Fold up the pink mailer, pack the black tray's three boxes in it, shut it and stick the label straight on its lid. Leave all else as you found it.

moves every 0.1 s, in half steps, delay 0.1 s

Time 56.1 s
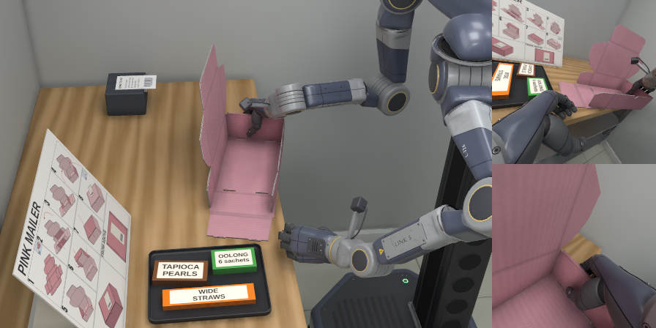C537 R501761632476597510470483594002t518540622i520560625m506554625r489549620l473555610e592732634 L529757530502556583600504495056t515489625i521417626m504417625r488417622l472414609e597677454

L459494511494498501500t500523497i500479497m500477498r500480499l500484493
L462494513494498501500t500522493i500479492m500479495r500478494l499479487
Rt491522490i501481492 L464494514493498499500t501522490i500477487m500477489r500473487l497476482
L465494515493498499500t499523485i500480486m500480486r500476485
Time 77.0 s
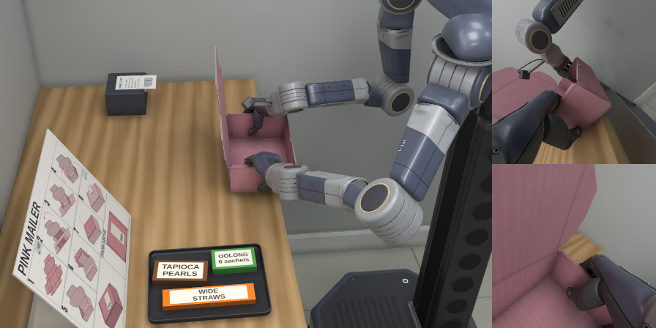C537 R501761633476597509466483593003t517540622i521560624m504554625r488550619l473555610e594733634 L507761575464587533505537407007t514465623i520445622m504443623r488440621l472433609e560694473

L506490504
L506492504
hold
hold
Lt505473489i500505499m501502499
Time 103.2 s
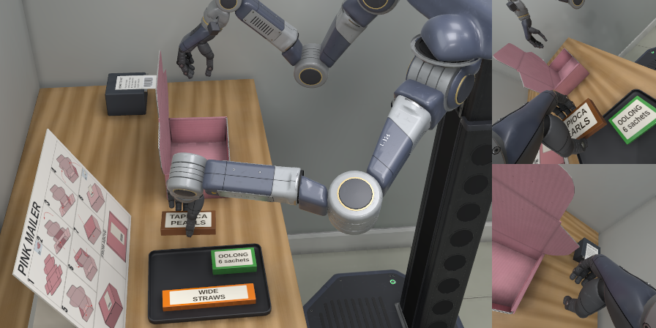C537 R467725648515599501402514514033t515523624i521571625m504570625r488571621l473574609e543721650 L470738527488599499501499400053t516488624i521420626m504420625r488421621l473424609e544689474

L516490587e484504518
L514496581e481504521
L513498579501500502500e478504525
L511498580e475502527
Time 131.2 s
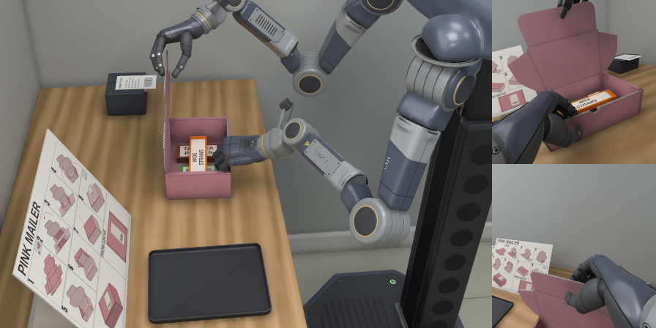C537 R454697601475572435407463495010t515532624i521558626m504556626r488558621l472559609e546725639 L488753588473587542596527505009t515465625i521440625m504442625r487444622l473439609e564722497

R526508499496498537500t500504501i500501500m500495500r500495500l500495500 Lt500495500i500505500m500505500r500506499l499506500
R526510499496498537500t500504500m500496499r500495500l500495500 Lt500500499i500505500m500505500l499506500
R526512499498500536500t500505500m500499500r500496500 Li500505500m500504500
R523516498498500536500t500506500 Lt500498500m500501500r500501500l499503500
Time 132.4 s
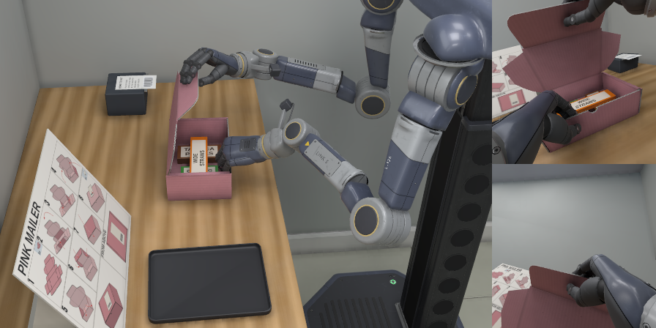C537 R466707601432526431467406497000t519546622i521558625m503556626r487554623l472553610e582733630 L488754588473587542596527504000t515460624i521447625m504448625r487450622l474449610e563722497

R490562498497500532500
R486562498496500530500
R484554498495500524500
R492524497497500497500
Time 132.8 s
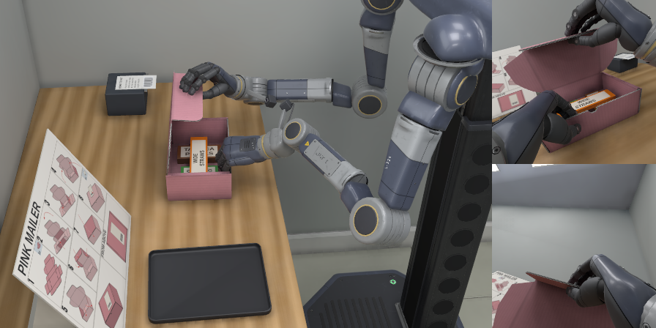C537 R465715601427505432495400498000t516540624i520553624m503558627r487560625l472559611e576733632 L488754588473587542596528504000t515460624i521447625m504448625r488450622l474449609e563722497

R503494497499498468500
R505476498498496457500
R499470498498498455500t502521490m502489495r501490496 Lt502484494i500508497m500504498r500503499l498501500
R495466498498498457500 Lt501494498i500503499m500501499r500501500l499500500
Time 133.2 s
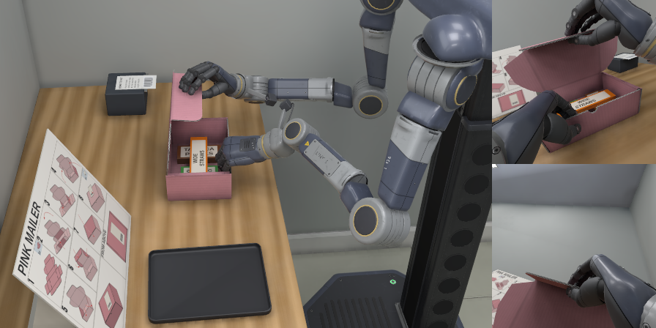C537 R465711601430520432475403497000t517540624i520553624m503556627r487557624l471556611e581733630 L488754588473587542596527504000t515460624i521447625m504448625r488450622l474449609e563722497

R493466499498500461500t500516493i500494497m501493497r501494498l501497499 L503492497t500501500i500499500m500499500r500499500l500499500
R494478501498500477500t500505499i500497499m500498499r500499500l501500500 L513458490t500502500i499498500m500498500r500498500l500498500
R503488507t499498501i500499500m499502500r500503501l500503501 L522420481t500503500i500497500m500497500r500496500l499495500e492484477
R521480537t499496501i500501500m499503500r500505501l500503500 L514410472t500503500i500496500m500496500r500496500l500496500e483476471
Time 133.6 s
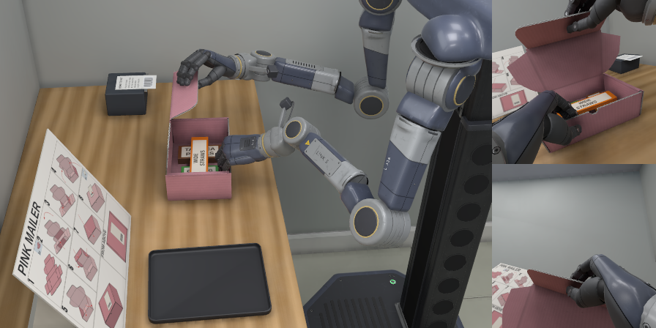C537 R464706601436535432455411497000t518541624i521555624m504555626r487555624l472555610e581733631 L489747586473587542596527505003t514463624i521445625m504446625r487448622l475447609e563721494

R534468568499502498500t499496500i500502499m499504500r500506500l500505500 L500416465t500511500i500488500m500488500r500485500l499484500e477472468
R529472577503504492500t500496499i500503499m500505500r500505500l500505500 L483422451t501510500i500489500m500487500r500486500l499486500e474464461
R518482571508506483500t499488500i500513501m500512500r501513498l498515499 L471426440t501508500i500492500e475456454
R507488569511508475500t499488500i500513501m501510499l499512499 L463432436r500496500l499496499e477452453
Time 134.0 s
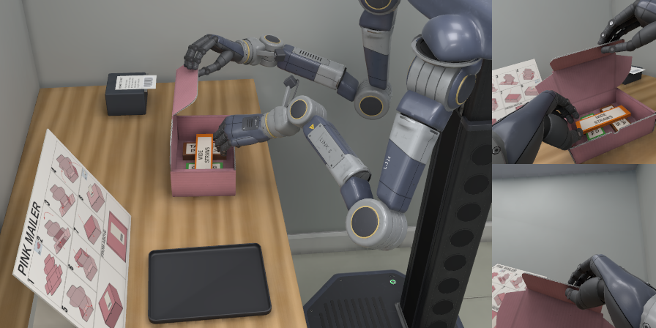C537 R470700617436541435449414496013t517533624i521561624m503563626r487564624l472564610e581733630 L487727575473587542596527505026t515474624i521433625m504433625r487432622l473431610e558713485

R499492568511510471500i500509501r500506498l501508499 L457440438499500498500e474448457
R496492565511510471500t499497500i500502500 L450448446491498491500i500499500e451434467
R493492562511512471500t499499500 L440454454484498483500e428420481
R487494556513512470500r500499500 L427456464482498479500e421414495
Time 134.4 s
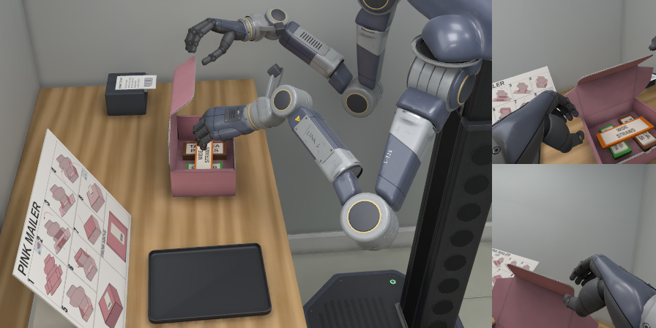C537 R469700631441558443433426494029t515525624i521569625m504569625r487570622l473572609e571732634 L477716563477590538597523505029t515475624i521432625m504432625r487431622l473429609e548698478

R483494547513512470500 L416460469482498479500e422416512
R481494532513512470500e447484543 L407466473483498481500e426420526
R480494520513510470500 L407472478484498483500
R476498511514508472500 L443482486489500490500
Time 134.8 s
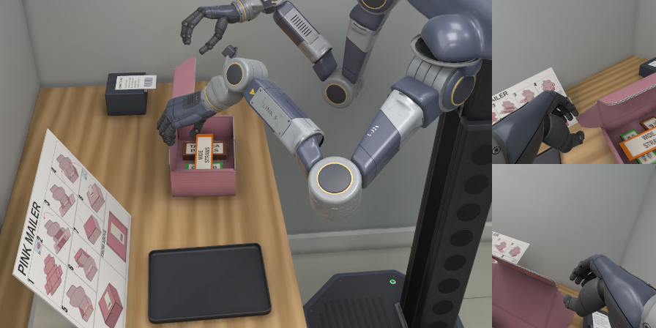C537 R465699641454577456415447495029t515525624i521569625m504569625r487569622l473572609e559729643 L455708555493597524600506504029t515475624i521431625m504432625r487431622l473429609e531681483

R473502503513506470500 L484494494497500497500
R471504500513504470500
R467508499515504469500
R462514497515504469500
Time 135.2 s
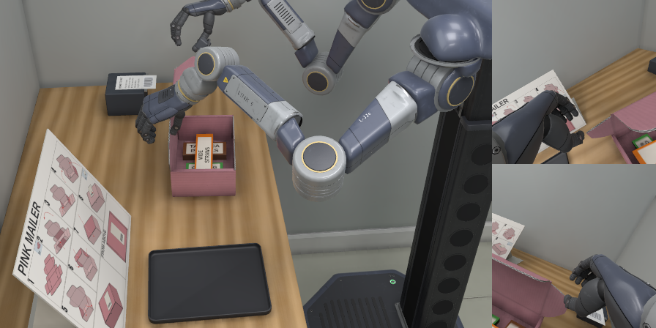C537 R458702642473590466405469494029t515525624i521569625m504569625r487569622l473572609e545722650 L453707554495597522600504504029t515475624i521431625m504432625r487431622l473429609e530679484

R459520496513504470500
R458522494513504470500
R460520494514504472500
R478510494508504483500
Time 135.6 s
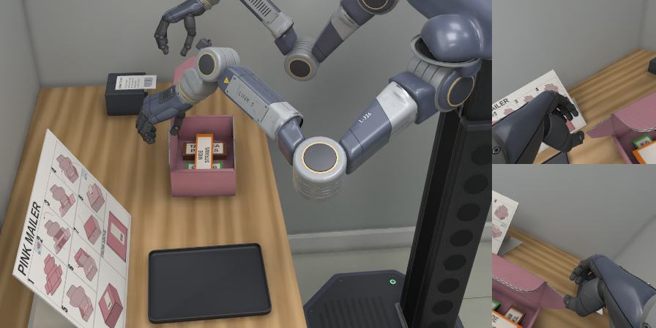C537 R450706641492596475401490495029t515525624i521569625m504569625r487569622l473572609e533713653 L453707554495597522600505504029t515475624i521431625m504432625r487431622l473429609e530679484

hold
hold
hold
hold
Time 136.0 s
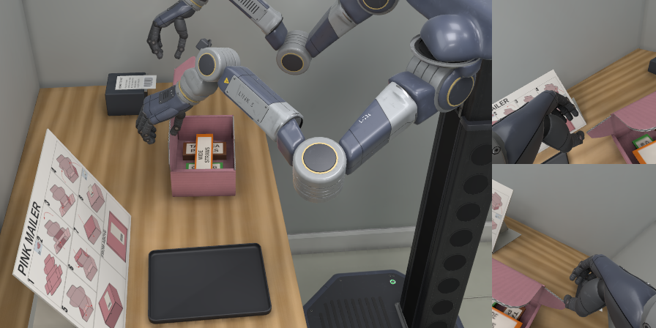C537 R448707641496597477400495496029t515525624i521569625m504569625r487569622l473572609e532712653 L453707554495597522600505504029t515475624i521431625m504432625r487431622l473429609e530679484

R520500511500506500500 L514498511500494500500
R537504519499512498500 L525504522502490499500
R528524509 L519526522
R508546494500502500500 L505546517500498500500
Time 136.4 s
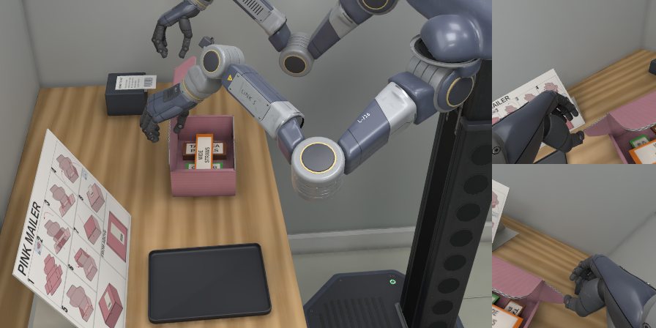C537 R453710644495597477400495501029t515525624i521569625m504569625r487569622l473572609e536716652 L456710558494597523600504508029t515475624i521431625m504432625r487431622l473429609e530681486

R499554487 L499552512e500518511
R498548486 L497548508
R500526491 L500528504
hold
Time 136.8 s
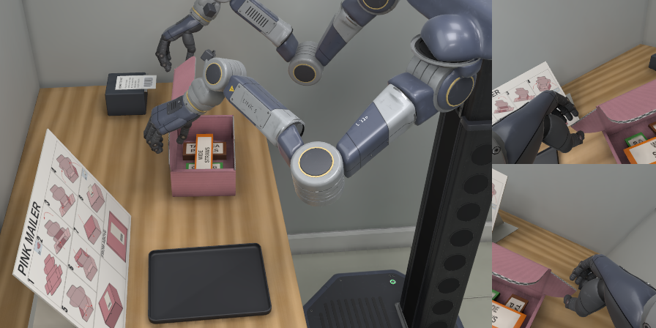C537 R452720641495597477400496501029t515525624i521569625m504569625r487569622l473572609e541720650 L455720560494597523600504509029t515475624i521431625m504432625r487431622l473429609e530685487

hold
Rt500503500i500497500m500496500r500496500l500496500 Lt500496500i500503500m500503500r500505500l500504500
Rt500504500m500495500r500495500l500495500 Lt500495500i500504500m500504500r500506500l500505500
Rt500504500i500497500m500495500r500495500l500495500 Lr500506500
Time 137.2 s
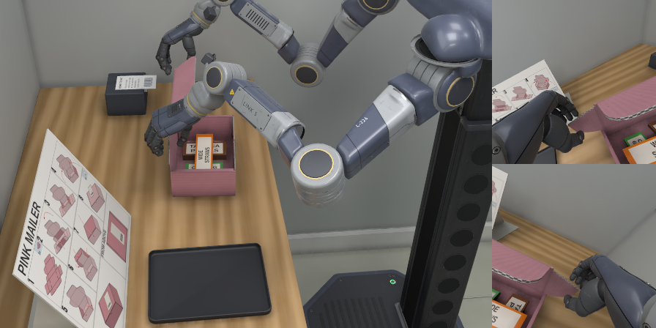C537 R453719641495597477400495501026t515526624i521567625m504567625r487567622l473569609e541720650 L455719560494597523600504509025t515473624i521433625m504433625r487434622l473431609e530685487

Rt500504500i500497500m500495500r500495500l500495500 Lt500496500i500504500m500504500r500506499l500504500
Rt500503500i500497500m500495500r500495500l500495500 Lt500496500i500504500m500504500r500506500l500504500
Rt500503500i500497500m500495500r500495500l500495500 Lt500496500i500504500m500504500r500506500l500504500
Rt500503500i500497500m500495500r500495500l500495500 Lt500496500i500504500m500504500r500505500l500504500
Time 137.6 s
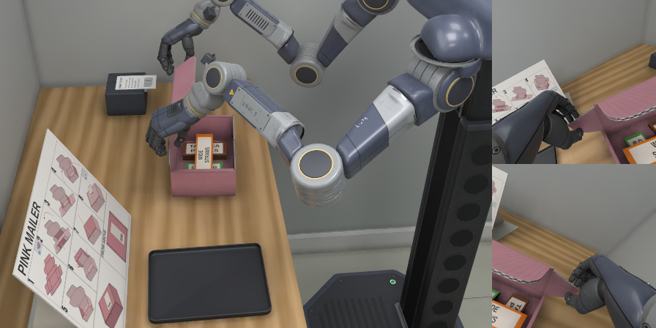C537 R453719641495597477400495501016t515531624i521564625m504561625r487561622l473563609e541720650 L455719560494597523600504509015t515468624i521438625m504438625r487442622l473437609e530685487

Rt500504500i500497500m500495500r500495500l500495500 Lt500496500i500504500m500504500r500506500l500504500
Rt500504500i500497500m500494499r500494500l500495500 Lt500496500i500504500m500504500r500505500l500504500
Rt500504500i500496500m500494499r500494500l500495500 Lt500496500i500504500m500504500l500504500
Rt500504500m500495500l500496500 Lt499496500i500504500m500504500l500504500
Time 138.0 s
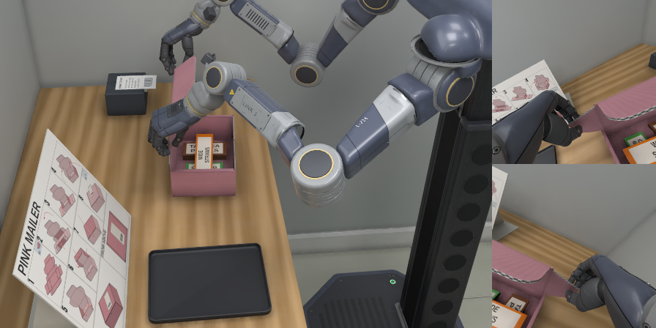C537 R453719641495597477400495501007t515535624i521560625m504554625r487554622l473556609e541720650 L455719560494597522600504509006t516463624i521443625m504443625r487448622l473442609e530685487

Rt500504500i500496500m501500500 Lt499496500i500504500m500504500l500504500
Rt500499500i500496500 Lt500499500i500505500m501500500l500504500
Ri500496501 Lt500496498i500501499m501501499r500501500l500504500
Ri500496500 Lt501488495i500505497m500503498
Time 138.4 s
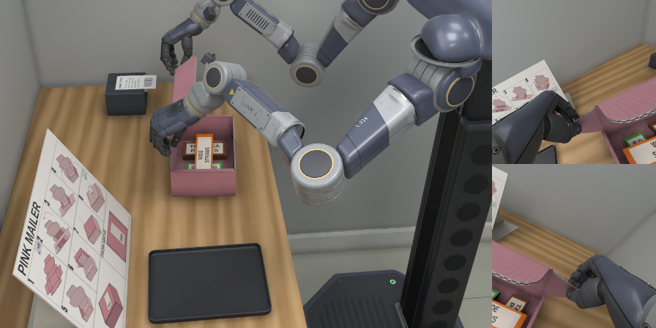C537 R453719641495597477400495501003t515536624i521555626m504554625r487551622l473553609e541720650 L455719560494597522600504509001t515462625i521446626m504445625r487449622l473447609e530685487

Rt500502500i500499500 Lt502480492i499508496m500505498
R504498498500504500500t500511497i500496498m500497499 L504498500500498500500t502479492i499510496m500506498
R510498498499516494500t501518494i500493497m500495498r500498500l500497500 L509498500502484495500t502481492
R516498497498528490500t502521492i500490495m500494497 L516498502504472489500m501507497
